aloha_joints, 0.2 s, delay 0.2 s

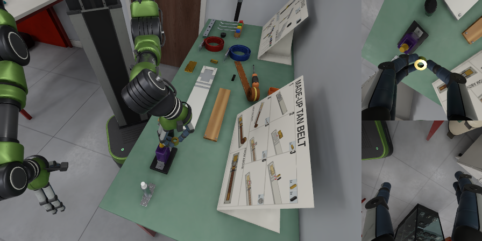R joints 2 47 29 -2 -116 -2, 635 -246 906, 0 0 -100, 100 0 0, 126, tips 0 -75 146, 12 74 147, -12 74 147. L joints -13 35 69 -39 -108 -90, 657 154 1008, 0 -4 -100, 3 100 -4, 14, tips 0 16 144, 12 -15 146, -12 -16 146. Torso joints 736. Base. Camera 957 72 1507, -58 20 -79, 33 94 -1
[-0.219, 0.603, 1.209, -0.680, -1.876, -1.567, 0.11, 0.000, 0.016, 0.144, 0.012, -0.015, 0.146, -0.012, -0.016, 0.146, 0.039, 0.821, 0.505, -0.028, -2.023, -0.043, 1.00, 0.000, -0.075, 0.146, 0.012, 0.074, 0.147, -0.012, 0.074, 0.147, 0.736, 0.000, 0.000, 0.000]

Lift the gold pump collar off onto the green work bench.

[-0.136, 0.630, 0.903, -0.661, -1.532, -1.547, 0.00, 0.000, 0.000, 0.137, 0.012, -0.002, 0.141, -0.012, -0.003, 0.141, 0.040, 0.819, 0.509, -0.028, -2.025, -0.043, 1.00, 0.000, -0.075, 0.146, 0.012, 0.074, 0.147, -0.012, 0.074, 0.147, 0.736, 0.000, 0.000, 0.000]
